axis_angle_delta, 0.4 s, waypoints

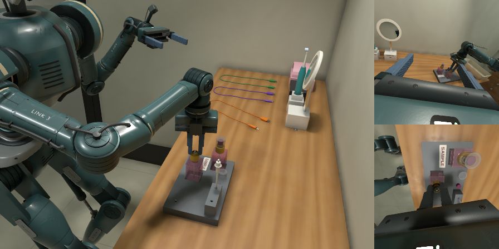R 500 -12 118, 0 0 -100, 99 15 0, 17. L 351 312 313, 86 -51 -7, -50 -86 11, 110. Base. Camera 625 -741 662, -17 83 -53, 98 21 2

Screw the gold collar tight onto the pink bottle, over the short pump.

right position: 0.3 -0.1 -0.3; rotation: 0.00 0.00 -1.00 51.8; gripper: 1.3
left position: 0.0 0.0 0.0
base: 0.0 0.0 0.0
